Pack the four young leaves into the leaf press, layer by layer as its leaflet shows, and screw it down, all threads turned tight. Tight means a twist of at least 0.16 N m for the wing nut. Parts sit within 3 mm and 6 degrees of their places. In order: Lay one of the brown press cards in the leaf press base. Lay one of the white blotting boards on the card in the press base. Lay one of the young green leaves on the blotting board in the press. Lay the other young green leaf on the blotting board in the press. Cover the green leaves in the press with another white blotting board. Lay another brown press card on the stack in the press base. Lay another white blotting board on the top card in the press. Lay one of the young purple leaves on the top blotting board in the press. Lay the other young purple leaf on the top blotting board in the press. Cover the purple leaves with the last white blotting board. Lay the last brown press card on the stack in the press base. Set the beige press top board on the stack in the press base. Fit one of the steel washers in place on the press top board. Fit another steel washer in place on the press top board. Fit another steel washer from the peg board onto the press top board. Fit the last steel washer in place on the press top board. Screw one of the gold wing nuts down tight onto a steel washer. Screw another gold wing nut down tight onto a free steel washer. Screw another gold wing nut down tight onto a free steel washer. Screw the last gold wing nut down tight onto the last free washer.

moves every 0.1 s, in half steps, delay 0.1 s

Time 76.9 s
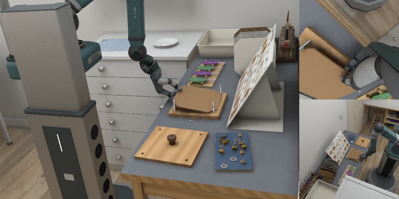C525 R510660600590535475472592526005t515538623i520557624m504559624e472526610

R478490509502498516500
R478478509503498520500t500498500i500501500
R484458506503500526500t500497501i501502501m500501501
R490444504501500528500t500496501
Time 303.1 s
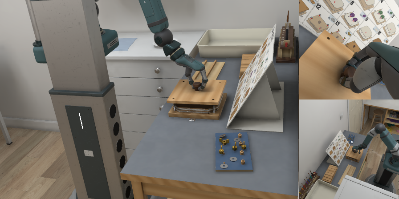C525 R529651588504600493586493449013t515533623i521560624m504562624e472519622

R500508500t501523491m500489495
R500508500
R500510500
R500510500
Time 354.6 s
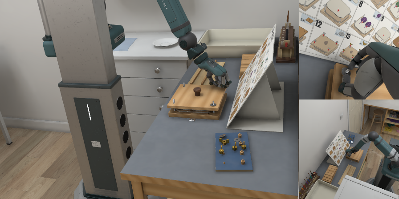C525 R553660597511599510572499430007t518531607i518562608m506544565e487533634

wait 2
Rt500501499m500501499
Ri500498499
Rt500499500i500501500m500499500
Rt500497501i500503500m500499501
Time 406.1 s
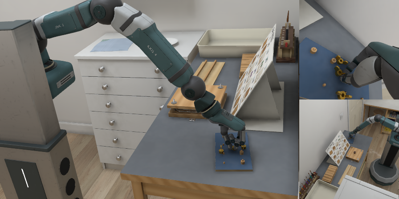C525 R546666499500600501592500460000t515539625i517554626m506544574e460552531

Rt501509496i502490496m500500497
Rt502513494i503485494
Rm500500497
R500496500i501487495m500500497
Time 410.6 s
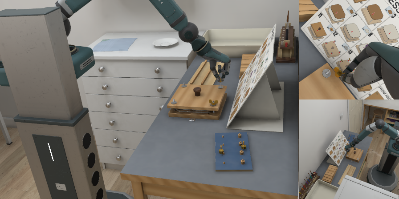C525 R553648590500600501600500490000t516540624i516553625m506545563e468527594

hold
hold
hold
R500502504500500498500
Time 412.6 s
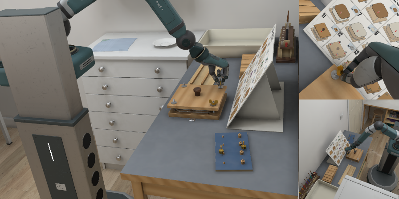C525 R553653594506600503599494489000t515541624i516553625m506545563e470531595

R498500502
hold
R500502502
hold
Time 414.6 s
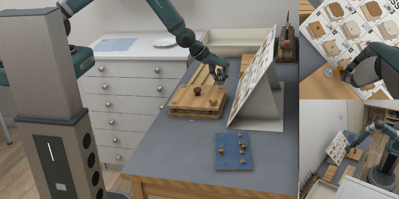C525 R553650591505600502599495489000t516540624i516553625m506545563e469528594

R502500514482474499500
R502500514482474499500
R502502514482474499500
R500502512482476499500
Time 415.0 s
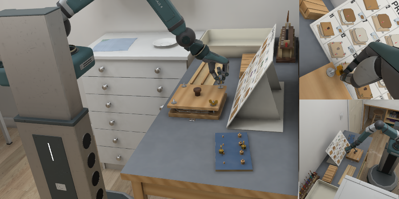C525 R553650593507599489600494507000t516540624i516553625m506545563e469529596

R500502512482474499500
R500502514480474499500
R502502514482476499500
R500502508490486498500
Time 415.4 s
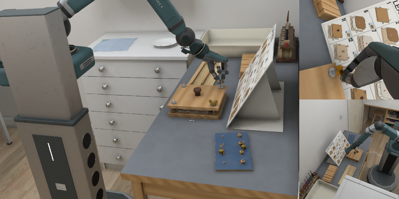C525 R554651595511597477596495526000t516540624i516553625m506545563e469529598

R500502502
R500506500
R500510500500500500500
R500512502
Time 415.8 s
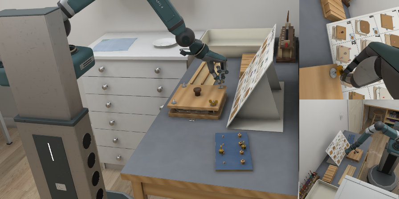C525 R554651596513596474595496532000t516540624i516553625m506545563e470530598

R500514502
R500500500
hold
hold
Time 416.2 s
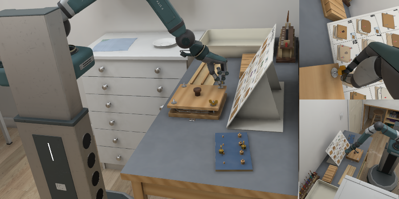C525 R554652595514595474594495532000t515540624i516553625m506545563e470530598

hold
hold
hold
R500492498
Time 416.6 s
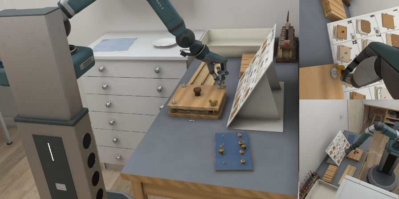C525 R554652596513595473595496532000t516540624i516553625m506545563e470530598

R502486492
R505486482500502500500
R509494474500504500500
R507498482
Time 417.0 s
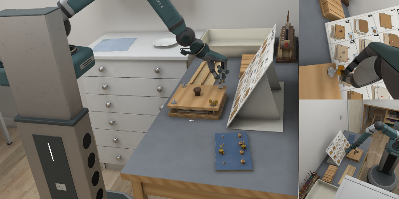C525 R555650594513595473595496532000t516540624i516553625m506545563e469529597

R502500492
hold
hold
R500502500
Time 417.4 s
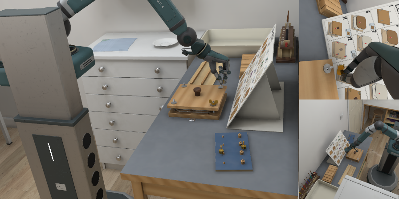C525 R555650592513595473595496530000t516540624i516553625m506545563e469529596

R498502504496494500500
R496502510492490498500
R496500512492488498500
R496502512492488498500
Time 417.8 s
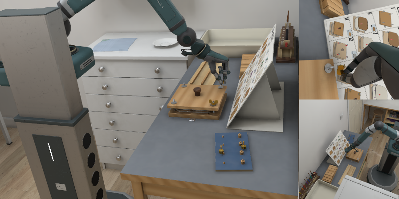C525 R555650592514595471594496534000t516540624i516553625m506545563e469529597

R494502514492488498500
R494502514492488498500
R494500512492488498500
R494502510492490498500
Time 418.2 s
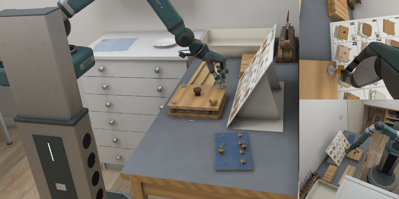C525 R554650595518592466591497542000t516540624i516553625m506545563e469529598

R498504508
R500504504498498500500
R500506500
R500510500
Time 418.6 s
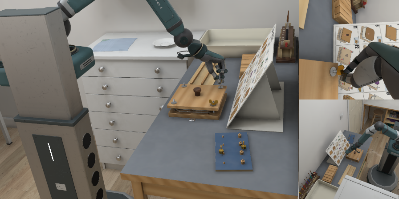C525 R554651596520591464589498546000t516540624i516553625m506545563e469529599

R500512500
R500514502
R498516502
R500500500
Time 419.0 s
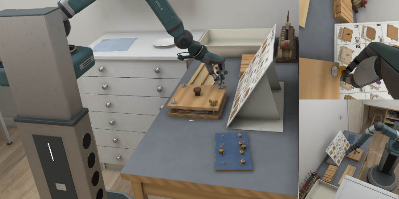C525 R554652596521591464589498546000t515540624i516553625m506545563e470530599

R498498502
R500500502
hold
hold
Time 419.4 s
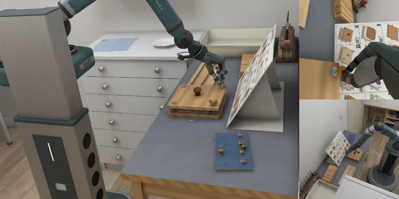C525 R554652596520591464589498546000t515540624i516553625m506545563e470530599

hold
R500494498
R502488494
R509488484500502500500t502510496i502489496
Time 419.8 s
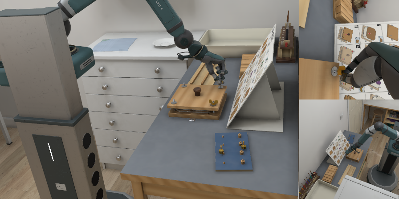C525 R554652596520591464589499546000t516540624i516553625m506545563e470530599

R513494478500504500500
R509500482
R504500492500502498500
hold
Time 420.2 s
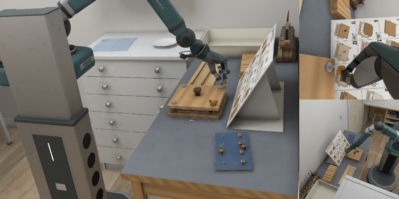C525 R556650592519591463590499545000t516540624i517553625m506545563e470530598

R500498500
hold
hold
R480500509498496500500
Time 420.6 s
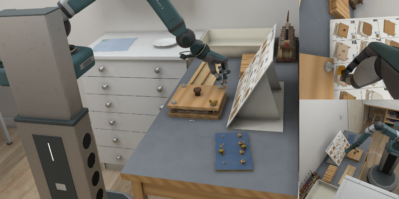C525 R556650592520591463590498544000t516540624i517553625m506545563e470530597

R460500515496492498500
R449500520494490498500
R449500520494490498500
R451500520494490498500
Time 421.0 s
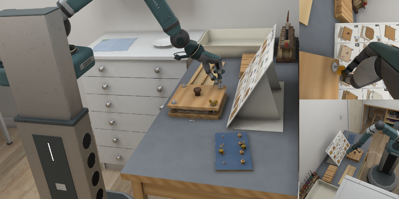C525 R551650594522590462588498547000t516540624i517553625m506545563e468527599

R453502520494490498500
R453506520496492498500
R459510517496492498500
R472520511
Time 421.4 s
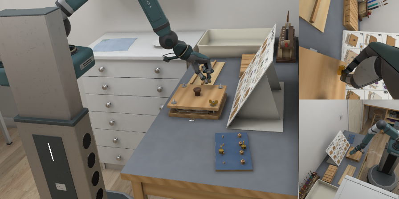C525 R540651599527588460584499554000t516540624i517553625m506545563e465524601

R488528504
R498522502
hold
hold
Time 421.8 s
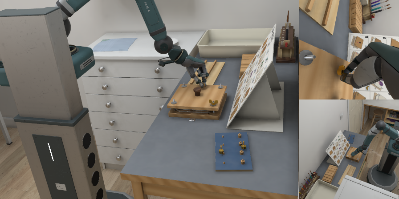C525 R536655600528587460583499556000t516540624i517553625m506545563e467526602

R498500500
hold
R500502500
R500504500
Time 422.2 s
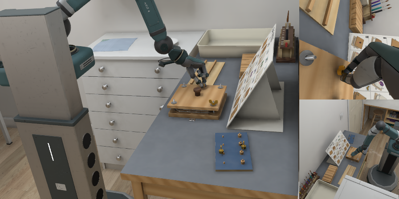C525 R536655600528587460583499556000t516540624i517553625m506545563e467526602

R500506500
R500506500
R500504500
hold
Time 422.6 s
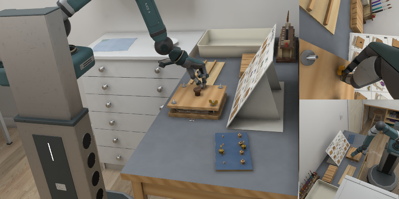C525 R536656600528587460583499556000t516540624i517553625m506545563e467527602

Rt502509497i501492497
Rt502505499i501495499
Rt501504499i500496499
Rt500502499i500498499
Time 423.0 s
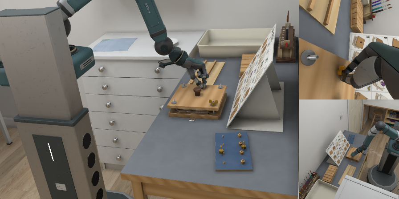C525 R536656600528587460583499556000t516539624i516553626m506545563e468527602

Rt500499500i500501500
Rt500497500i500503500
Rt500495500i499505500
Rt500488500i499514499m500499505
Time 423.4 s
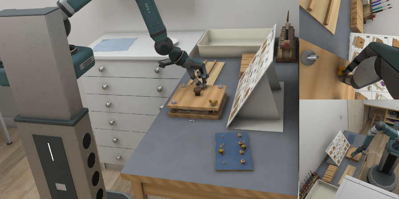C525 R536656600528587460583499556000t515537624i516554626m506545563e468527602

Rt500491500i499511499m500499504
Ri499507500m500499507
Rm500500504
Rm500501504
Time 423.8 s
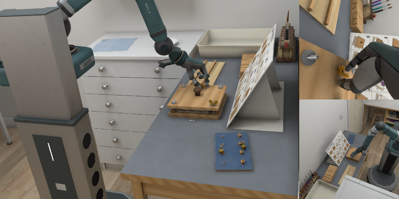C525 R536656600528587460583499556012t515528624i515566625m506544568e468527602

Rm500501503
Rm500500502
R500498500m500500502
R500488500m500500502
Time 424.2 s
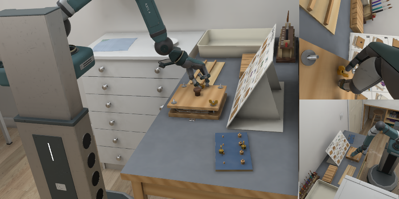C525 R536656600528587460583499556013t515527624i515566626m506544572e468527602

R500478500
R498472500m500500501
R500472500
R500482500
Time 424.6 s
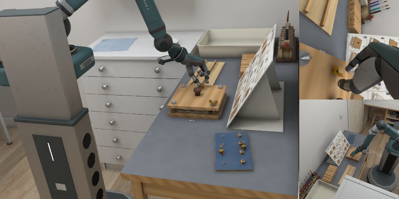C525 R536652600528587460583499556013t515527624i515566626m507544574e465524602

hold
hold
hold
R496484488504506502500t500495500i500505500
R489470476508514502500
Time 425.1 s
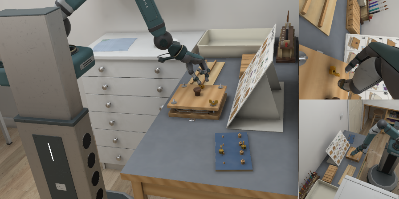C525 R536650600528587460583499556013t515527624i515566626m507544574e464522601

R483474463512522504500
R479490455516526505500i500502500
R480498451518530505500
R478498449518530503500
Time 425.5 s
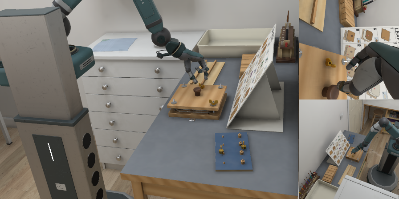C525 R533646594521591464590497544020t515522624i515571626m507544574e460518598

R478498447516530503500
R478498449516530503500
R478500449516532503500
R476500449516532501500
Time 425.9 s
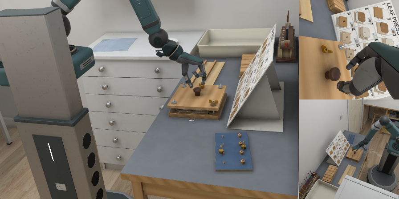C525 R528646584511595472597495523021t515522624i515572626m507544574e458516593

R476498449516532501500
R476498449516530501500
R476500449516530501500
R476500449516532501500
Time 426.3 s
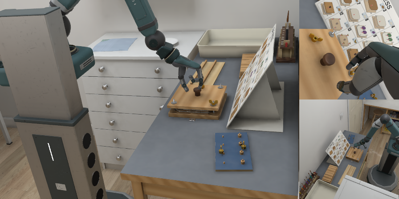C525 R523646574505598483600495500021t515522624i515572626m507544574e456515588

R476500451516532501500
R476500451516532501500
R476498449514532500500
R478496449514530500500
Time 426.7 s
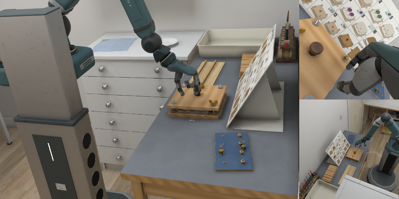C525 R518646565501600494597497477021t515522624i515572626m507544574e454514582

R479496455512528500500
R481496461510524500500
R487498474506516500500
hold
